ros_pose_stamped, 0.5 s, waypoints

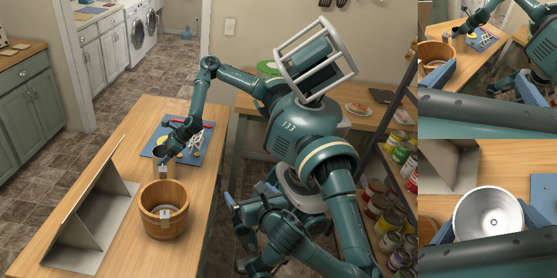R 538 -176 975, 64 -6 -77, -10 -99 -1, 99. L 313 262 1192, 6 -93 -35, -99 -9 8, 110. Base. Camera 553 764 1772, -18 -78 -60, -98 18 6
right_pose: {position: {x: 0.5378, y: -0.1756, z: 0.9752}, orientation: {x: 0.938, y: -0.050, z: 0.342, w: 0.015}}
right_gripper: {position: 0.0993}
left_pose: {position: {x: 0.3127, y: 0.2625, z: 1.1918}, orientation: {x: 0.623, y: -0.537, z: 0.396, w: 0.407}}
left_gripper: {position: 0.1100}
base: {forward: 0.0000, left: 0.0000, turn_left: 0.000}

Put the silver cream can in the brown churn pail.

right_pose: {position: {x: 0.5315, y: -0.1647, z: 1.0530}, orientation: {x: 0.940, y: -0.048, z: 0.339, w: 0.014}}
right_gripper: {position: 0.0896}
left_pose: {position: {x: 0.3130, y: 0.2625, z: 1.1918}, orientation: {x: 0.623, y: -0.537, z: 0.396, w: 0.408}}
base: {forward: -0.0001, left: 0.0000, turn_left: 0.000}
